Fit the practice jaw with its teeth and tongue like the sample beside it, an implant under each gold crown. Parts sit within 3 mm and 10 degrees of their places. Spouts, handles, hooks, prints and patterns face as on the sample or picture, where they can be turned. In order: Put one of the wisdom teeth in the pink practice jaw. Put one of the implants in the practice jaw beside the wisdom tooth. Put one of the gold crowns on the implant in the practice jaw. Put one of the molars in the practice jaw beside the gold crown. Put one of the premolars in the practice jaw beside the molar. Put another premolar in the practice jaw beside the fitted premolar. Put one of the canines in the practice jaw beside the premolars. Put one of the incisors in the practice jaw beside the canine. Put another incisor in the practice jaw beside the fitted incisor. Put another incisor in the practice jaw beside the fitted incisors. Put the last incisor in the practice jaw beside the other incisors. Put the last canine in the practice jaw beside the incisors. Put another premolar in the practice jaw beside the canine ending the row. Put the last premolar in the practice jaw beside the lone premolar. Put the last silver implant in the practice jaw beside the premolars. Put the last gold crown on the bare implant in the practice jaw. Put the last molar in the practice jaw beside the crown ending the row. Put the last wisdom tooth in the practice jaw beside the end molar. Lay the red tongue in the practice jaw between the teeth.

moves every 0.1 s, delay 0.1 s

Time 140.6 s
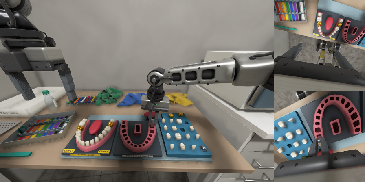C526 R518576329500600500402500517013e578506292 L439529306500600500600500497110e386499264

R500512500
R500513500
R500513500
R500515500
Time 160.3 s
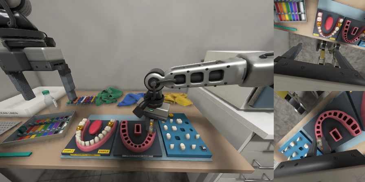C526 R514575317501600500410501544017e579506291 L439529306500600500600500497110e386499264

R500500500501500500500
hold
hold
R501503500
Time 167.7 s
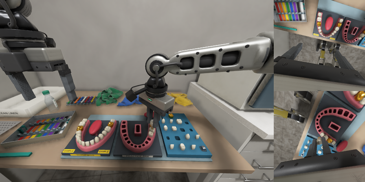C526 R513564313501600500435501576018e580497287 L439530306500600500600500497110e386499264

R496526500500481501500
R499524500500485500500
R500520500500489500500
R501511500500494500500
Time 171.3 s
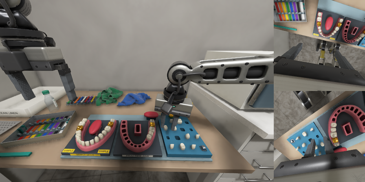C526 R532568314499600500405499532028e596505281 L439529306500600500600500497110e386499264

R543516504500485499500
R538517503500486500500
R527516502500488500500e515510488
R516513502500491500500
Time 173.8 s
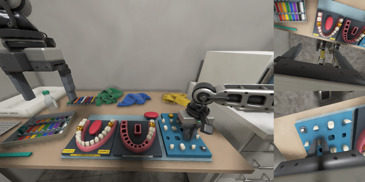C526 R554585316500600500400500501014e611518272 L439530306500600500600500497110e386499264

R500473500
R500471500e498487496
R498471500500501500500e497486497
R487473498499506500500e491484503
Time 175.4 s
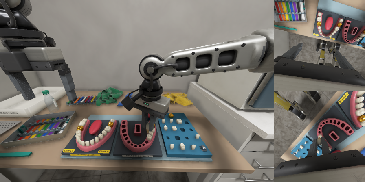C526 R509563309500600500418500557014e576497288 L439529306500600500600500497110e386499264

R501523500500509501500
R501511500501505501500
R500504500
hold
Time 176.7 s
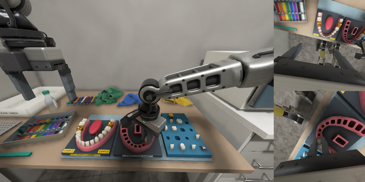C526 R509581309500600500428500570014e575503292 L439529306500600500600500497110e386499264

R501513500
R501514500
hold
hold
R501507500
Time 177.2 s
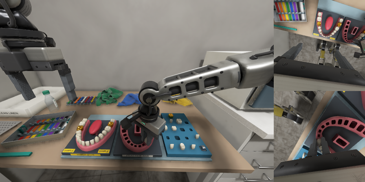C526 R509582310500600500428500570014e574503292 L439529306500600500600500497110e386499264

R501502500499500500510
R501501500
R500497500500500500500
R500490500
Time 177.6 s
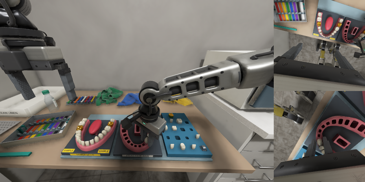C526 R509582309500600499428500570024e575503292 L439529306500600500600500497110e386499264

R500482500
R504472501500503500500
R511467502500507500500
R526477504500512500500
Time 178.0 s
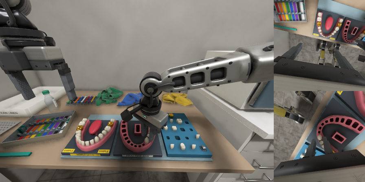C526 R510573309500600500431500572024e576500290 L439529306500600500600500497110e386499264

R540491506500516500496e532494482
R548502507500519500500
R549506507500520500500
R548509507500519499500
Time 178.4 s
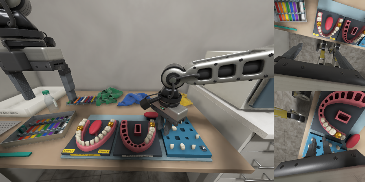C526 R527570311499600500450500587020e589498282 L439529306500600500600500497110e386499264

R548510507500519499500
R547511507500519499500e529510480
R547512506500519500500e526510479
R544512506500519500500e525515481
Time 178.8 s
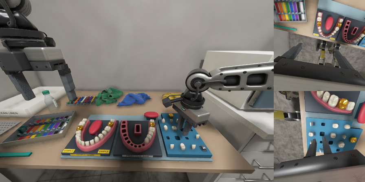C526 R547574314500600500476500597020e603503274 L439529306500600500600500497110e386499264

R541512506500518499500e523522485
R532511505500515499500e517517488
R521508503500511500500
R510504502500506500500
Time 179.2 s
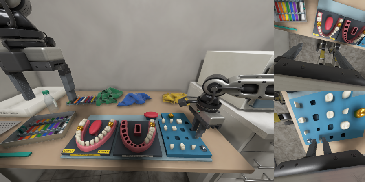C526 R563579316500600500500500600020e612510266 L439529306500600500600500497110e386499264

hold
hold
hold
hold
R500506499
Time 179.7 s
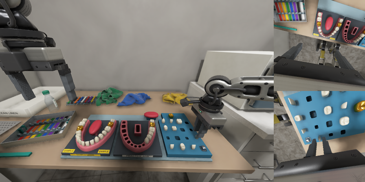C526 R564580316500600500504500600020e613511265 L439529306500600500600500497110e386499264

R500511499500501500500e502508502
R500514500e502511503
R500513500e501510503
R500509500e501505501
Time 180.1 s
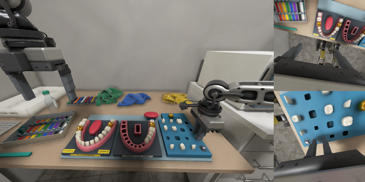C526 R564584316500600500505500600020e614513266 L439529306500600500600500497110e386499264

R500505500e500503501
hold
hold
R500499500500500500480
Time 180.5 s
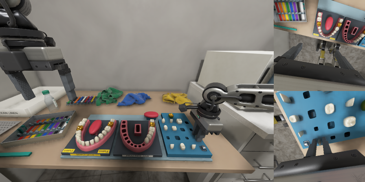C526 R564586316500600500505500600020e614515266 L439529306500600500600500497110e386499264

hold
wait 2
R500499500
R500492500
R500484500
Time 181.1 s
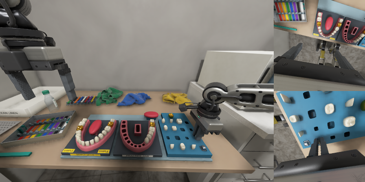C526 R564586316500600500505500600009e614515266 L439529306500600500600500497110e386499264

R500477500
R499472500
R498468500500497500500
R495465499500494500500
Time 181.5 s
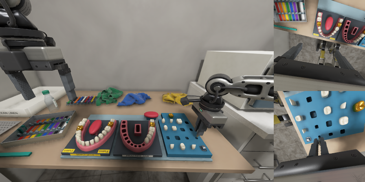C526 R564577316500600500505500600009e614512265 L439529306500600500600500497110e386499264

R485461497500492500500
R473460495500491500500e484477508
R462465494500491500500
R456472493500491500500
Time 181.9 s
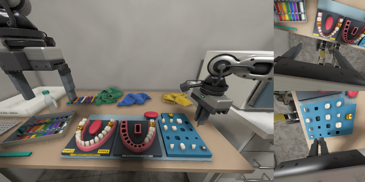C526 R558561315500600500494500600009e611506266 L439529306500600500600500497110e386499264

R452480492500491500500
R449486491500490500500e468481519
R448494490500490500500e466484519
R447499490500491501500e464488519
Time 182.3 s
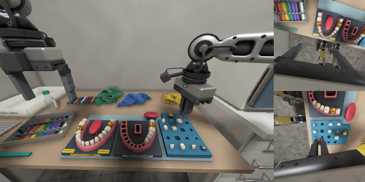C526 R538551312501600500480500598009e599497273 L439529306500600500600500497110e386499264

R448507491500491501500e463493520
R449514491500491501500e462497521
R455525492500491500500e465503521
R463534493500490500500e469509519
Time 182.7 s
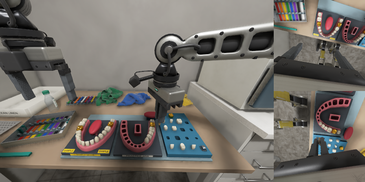C526 R516554308501600500467500594009e583493282 L439529306500600500600500497110e386499264

R478540496500490501500e480514516
R490541498500491501500
R498534500500493501500
R500524500500494500500
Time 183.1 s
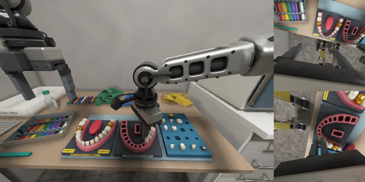C526 R505570306500600500454500589009e573499290 L439529306500600500600500497110e386499264

R500511500
R500503500
hold
hold
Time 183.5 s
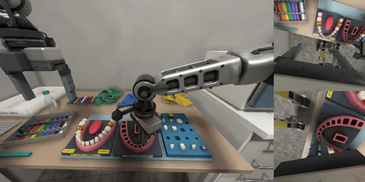C526 R505576306500600500449500586009e573502292 L439529306500600500600500497110e386499264

R501504500
R502508500
R501511500
R501512500
R501514500
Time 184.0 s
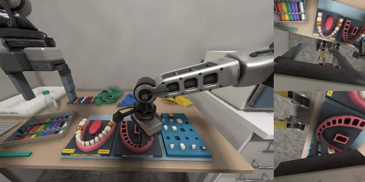C526 R505578306500600500449500586009e573503292 L439529306500600500600500497110e386499264

R501514500
R500513500
R501513500
R501514500
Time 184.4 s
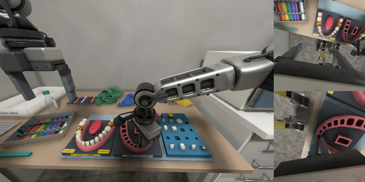C526 R505582307500600501449500586009e572505293 L439529306500600500600500497110e386499264

hold
hold
hold
R501508500
R501502500499500500510
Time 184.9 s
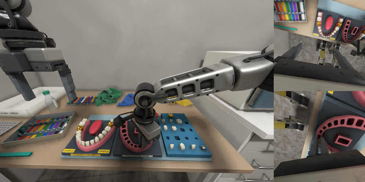C526 R505582307500600501449499586009e572505294 L439530306500600500600500497110e386499264

R501501500
hold
hold
R499498500
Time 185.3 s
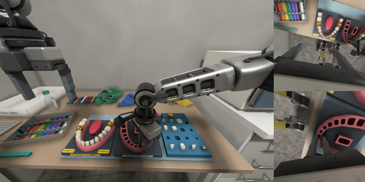C526 R505582306500600500449500586019e573505293 L439529306500600500600500497110e386499264

R500492500
R500484500500501500500e501489495
R502472500500504500500
R507465500500508500500
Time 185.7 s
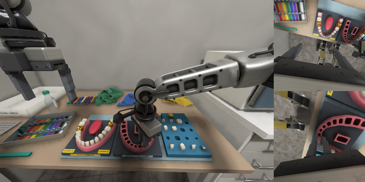C526 R505578306500600500450500587019e573503292 L439529306500600500600500497110e386499264

R521471500500513500500
R535483500500515500500
R543501500500516500500
R543515500500516500500e536505483
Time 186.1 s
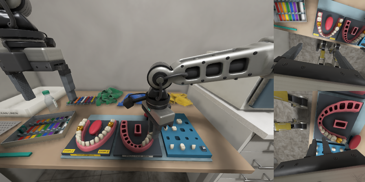C526 R516567306500600500468500595019e582498286 L439529306500600500600500497110e386499264

R538524500500516499500
R531524499500516499500
R520521499499513500500
R511516500500510500500
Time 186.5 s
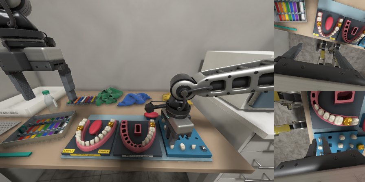C526 R531577306500600500491500600019e594501280 L439529306500600500600500497110e386499264

R505509500
hold
hold
hold
R499506500500501500500
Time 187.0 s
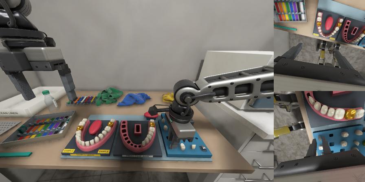C526 R533580306500600500497500600019e597503279 L439529306500600500600500497110e386499264

R500511500
R500514500499501500500
R500513500
R500509500
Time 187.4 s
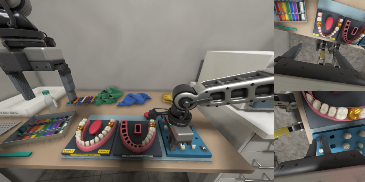C526 R533584306500600499498501600019e596505281 L439529306500600500600500497110e386499264

R500505500
hold
hold
R500500500500500500481
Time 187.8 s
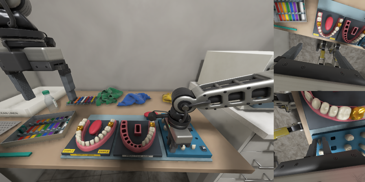C526 R533586306500600499498501600019e596506282 L439529306500600500600500497110e386499264

hold
hold
hold
R500499500
R500492500
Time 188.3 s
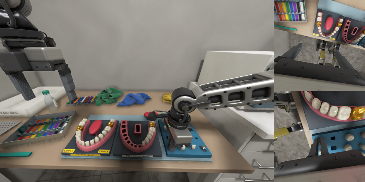C526 R533586306500600499498501600009e596506282 L439529306500600500600500497110e386499264

R500483500
R500477500e501488492
R499473500
R493471500500499500500
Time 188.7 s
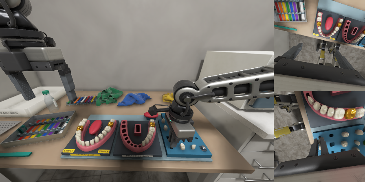C526 R533579306500600500499500600009e596503280 L439529306500600500600500497110e386499264

R485471500500498500500
R474470500500496500500
R463468499500496500500
R456471499500496500500
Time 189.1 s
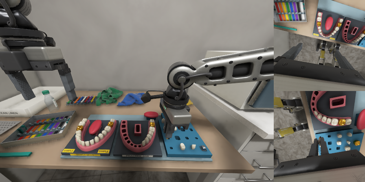C526 R525566306500600500495500600009e592498279 L439529306500600500600500497110e386499264

R454479498500496500500e459484511
R456496498500496500500
R460515499500496500500
R475532500500496501500
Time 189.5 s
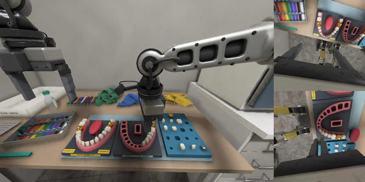C526 R506560305501600500489501599009e576492285 L439529306500600500600500497110e386499264

R490538500500496501500
R499533500501496501500
R500523500
R500512500500499500500
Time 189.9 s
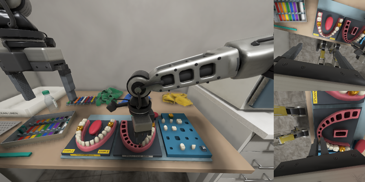C526 R501574305500600500483500599009e569498290 L439529306500600500600500497110e386499264

hold
hold
hold
R501503499
R502508499
